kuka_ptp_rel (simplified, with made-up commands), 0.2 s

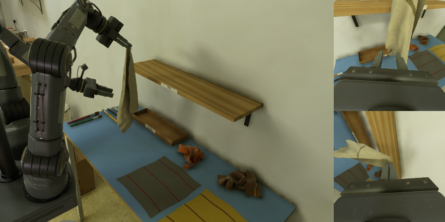R joints -54 19 -4 71 -56 78 -31, 493 -36 523, 77 -16 -62, 60 -13 79, 2. L joints 98 -9 121 137 7 -24 -20, 447 53 284, 85 -39 -35, -44 -90 -5, 36. Torso joints 523. Base. Camera -74 -911 784, 60 64 -48, 75 -66 6

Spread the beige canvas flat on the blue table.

R: PTP_REL {A1 0.05, A2 0.00, A3 -0.02, A4 0.09, A5 0.01, A6 -0.10, A7 0.04}
R: GRIP(0.0)
L: PTP_REL {A1 -15.74, A2 2.10, A3 -9.58, A4 2.88, A5 19.08, A6 -1.92, A7 -13.50}
L: GRIP(33.3)
